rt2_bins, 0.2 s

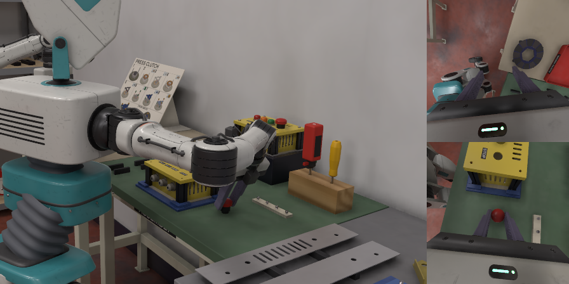R 302 -370 30, 18 46 -87, 93 -37 0, 36. L 316 300 168, 0 0 -100, 100 4 0, 84. Base. Camera -907 -1059 598, 82 50 -27, 53 -85 3

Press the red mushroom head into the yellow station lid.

0 129 130 139 128 128 128 202 128 128 128 128 128 128 88 128 128 128
